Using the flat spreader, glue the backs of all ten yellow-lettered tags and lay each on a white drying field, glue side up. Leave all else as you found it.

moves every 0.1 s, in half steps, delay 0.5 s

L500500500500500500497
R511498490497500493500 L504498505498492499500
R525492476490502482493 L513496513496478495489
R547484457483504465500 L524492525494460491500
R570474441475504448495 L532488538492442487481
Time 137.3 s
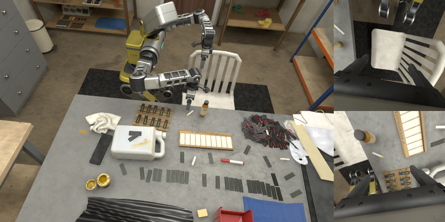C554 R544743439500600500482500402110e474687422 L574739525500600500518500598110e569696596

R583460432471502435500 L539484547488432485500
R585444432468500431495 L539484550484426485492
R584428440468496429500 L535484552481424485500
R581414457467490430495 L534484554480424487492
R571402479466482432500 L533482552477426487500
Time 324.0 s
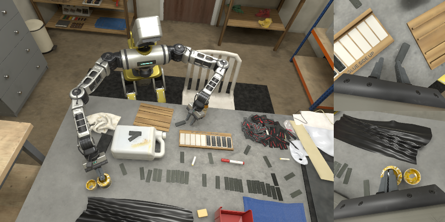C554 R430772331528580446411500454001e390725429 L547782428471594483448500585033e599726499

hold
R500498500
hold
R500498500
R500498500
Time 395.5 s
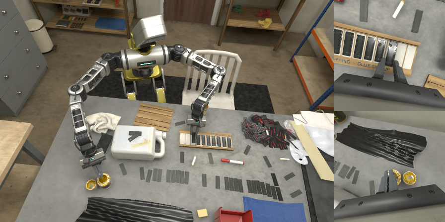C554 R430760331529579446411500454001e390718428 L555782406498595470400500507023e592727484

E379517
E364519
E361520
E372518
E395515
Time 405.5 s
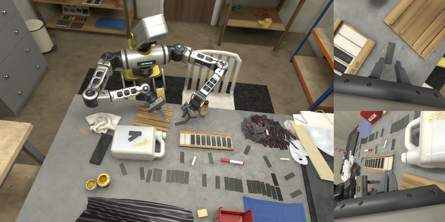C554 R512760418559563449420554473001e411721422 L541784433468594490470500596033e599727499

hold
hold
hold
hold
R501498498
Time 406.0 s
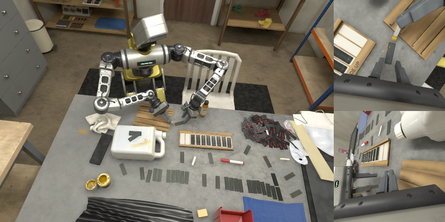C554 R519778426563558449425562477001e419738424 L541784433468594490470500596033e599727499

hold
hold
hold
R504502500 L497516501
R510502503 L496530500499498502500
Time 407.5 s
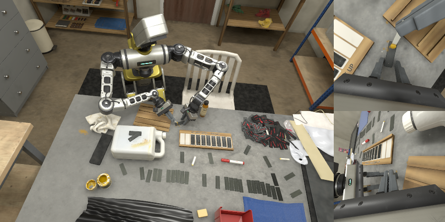C554 R525779427563558449425561477001e425740425 L541791433467594489470500595032e599730498

L500500500500500500490
L500500500500500500490
L500500500500500500490
hold
hold
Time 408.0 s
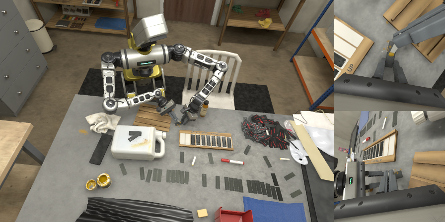C554 R530780429563558449425561477001e430740425 L541791433467594489470500595024e599730498

hold
hold
R512506504 L500502500
R523510508
R527510510 L500502500
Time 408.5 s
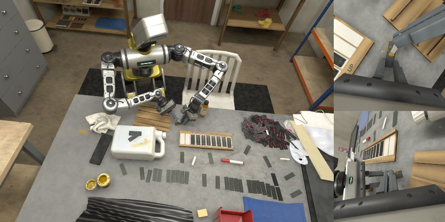C554 R530780429563558449425561477001e430740425 L541791433467594489470500595023e599730498

R525506509
R523504508e523500503
R518506505e517498502
R500506500e498500499
R482506495e480500496
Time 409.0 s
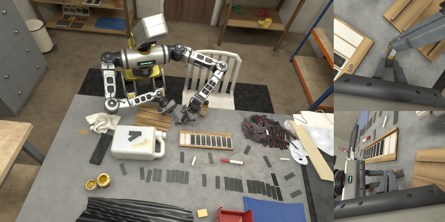C554 R532781430563558449425561477001e433741426 L541791433467594489470500595023e599730498

R471506491e472498494
R465506488
R464506488501500503500
R464506488
R464506488
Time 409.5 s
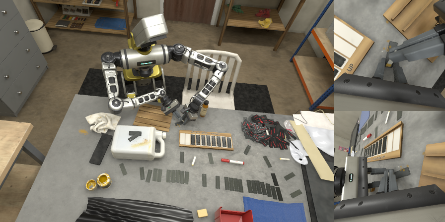C554 R537781431564558449425562476001e437742427 L541791433467594489469500595023e599730498

R465506486
R465506486e466490496
R465506488e471488496
R472506489
R481506492
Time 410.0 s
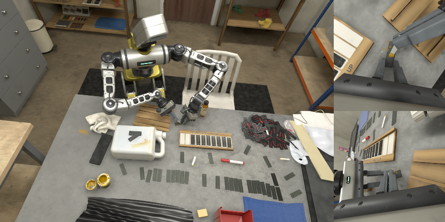C554 R529781429564558450425562476002e429741425 L540791433467594489470500595023e599730498

R496504498
R512504502
R524504506
R531506510
R533506511
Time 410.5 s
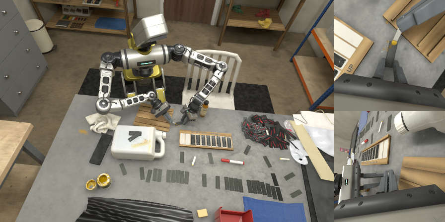C554 R521781426565557450426563476002e420740425 L540791433467594489470500595023e599730498

R535506512e537502504
R535506512e537500504
R535506512e536504505
R535506512e535506507
R535506512e533504506
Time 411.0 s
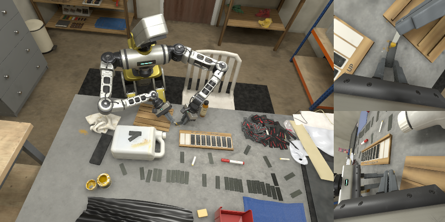C554 R524781427564558449425562476001e424741425 L541791433467594489470500595023e599730498

R528506511e528504506
R521506507e520504506
R502506501e499504502
R484506496e481500497
R471506491e470498493
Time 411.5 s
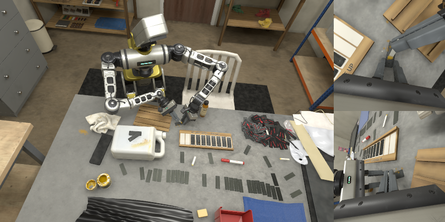C554 R533781430564558449425562476001e433741426 L541791433467594489469500595023e599730498

R465506488e465498493
R464506487e465496493
R464506488e464496495
R465506486e464494495
R465506486e463496496
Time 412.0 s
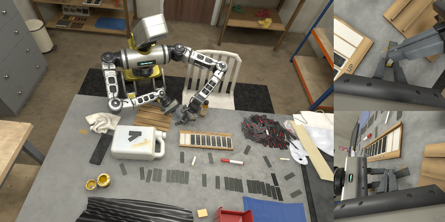C554 R536781431564558450425562476001e436742427 L541791433467594489470500595023e599730498

R465506486e465496497
R465506488e467496498
R473506490e476496499
R481506492e483496498
R488506493e492494498
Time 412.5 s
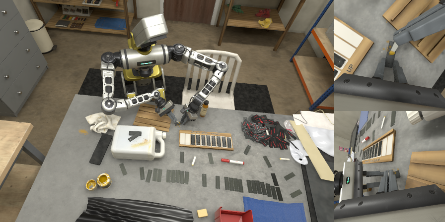C554 R527781428565558450426563476002e427741425 L540791433467594489470500595023e599730498

hold
hold
hold
R503506499
R512504502
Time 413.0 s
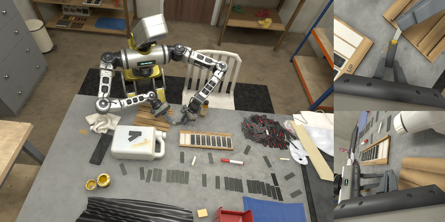C554 R521781426565557450426563476002e420740425 L540791433467594489470500595023e599730498

R524506506
R532506508
R533506511
R535506512
R536506512e537502504
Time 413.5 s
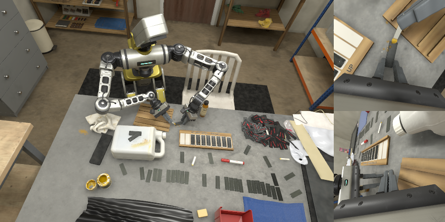C554 R521781426565558450426562476001e420740425 L540791433467594489470500595023e599730498

R536506512e537500504
R535506512e535506507
R533506511e532506508
R529506509e528502506
R521506507
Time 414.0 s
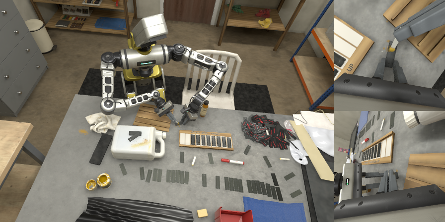C554 R527781428563558449425562476001e428741425 L541791433467594489469500595023e599730498

R502506501
R484506496
R471506491
R464506487
R464506487e465492493
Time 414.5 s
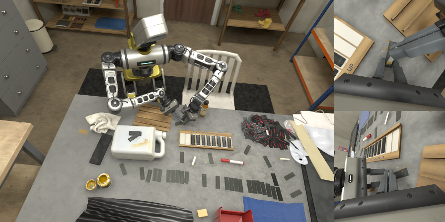C554 R536781431564558449425562476001e436742427 L541791433467594489469500595023e599730498

R464506488e467492494
R464506488e467492494
R464506488e471492496
R465506486
R466506487
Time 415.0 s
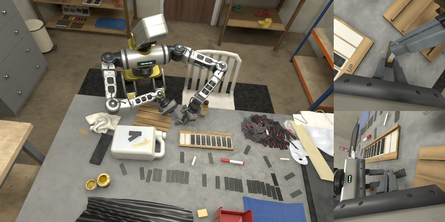C554 R532781430565558450426563476001e432742426 L541791433467594489470500595023e599730498

R472506489
R480506491
R495506497
R511506501
R524506506
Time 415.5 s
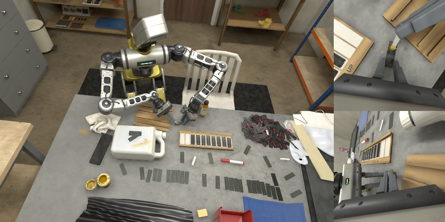C554 R525781428565558450426563476002e423741425 L540791433467594489470500595023e599730498

R532506508e536500501
R533506511e538500502
R535506512e537504504
R535506512e536506505
R536506512e536506505
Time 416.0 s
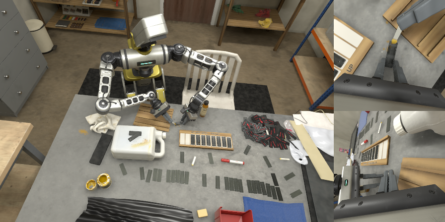C554 R521781426564558450425562476001e420741425 L541791433467594489470500595023e599730498

R537506511e535508507
R534506509e533502506
R528506508
R520506509
R502506501
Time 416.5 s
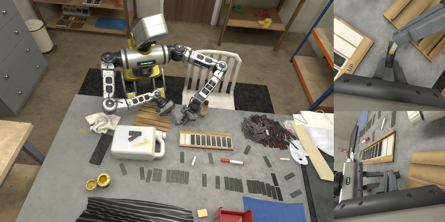C554 R529781428564558449425562476001e430741426 L541791433467594490469500595023e599730498

R484508496
R471506491
R464506487
R462506487e465492493
R464506488e465492493
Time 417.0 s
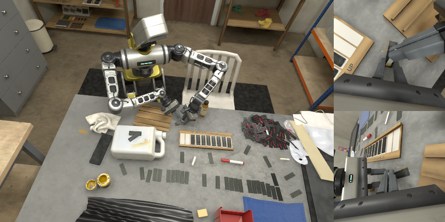C554 R536781431563558449425561476001e437742427 L541791433467594489469500595023e599730498

R464506488e467492494
R464506488e464494495
R465506486e468492497
R466506487
R472506489
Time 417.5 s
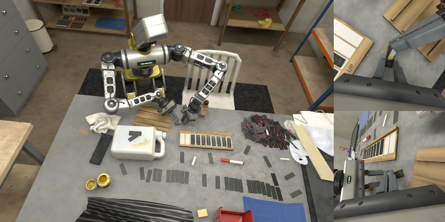C554 R532781429565558450426563476002e430742426 L541791433467594489470500595023e599730498

R480506491
R488506493
hold
hold
R489486492
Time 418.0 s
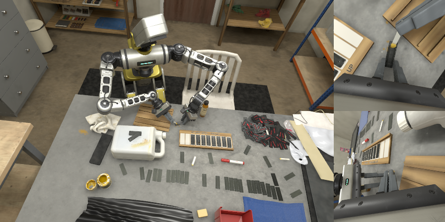C554 R523781427565557450426563476002e421741425 L540791433467594489470500595023e599730498

R481466488 L500498500
R473446474498498508500e474446489 L501482498500498500500
R461438459496498512500e456430488 L502466492500492500500
R448428445495496513500e446418496 L502468479501476498500
R439420436496496516500 L505482464503458499500
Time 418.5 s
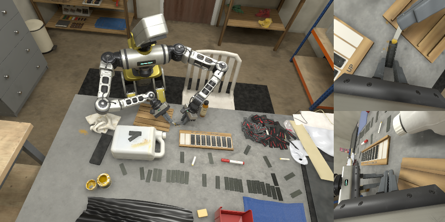C554 R521781426565557450426563476002e419740425 L540791433467594489470500595023e599730498

R436414432495496518500 L508490450503442499500
R436414432495494518500 L512490443501430498500
R437418435496496516500 L512492439501424498500
R443424441497496514500e453444525 L512492439501422498500e482492461
R456444454498496512500 L513490441504422497500
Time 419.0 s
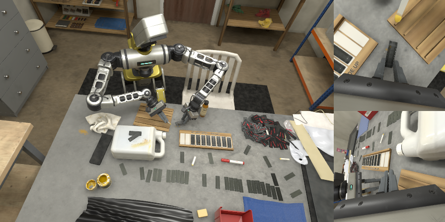C554 R511767417561561450422556473001e410726423 L541786431469594487461500592023e599728498

R471462469498498508500 L515490447504428497500
R485482485 L511494458501444498500
R496494495 L506496472500462500500
L503498486500480500500
hold
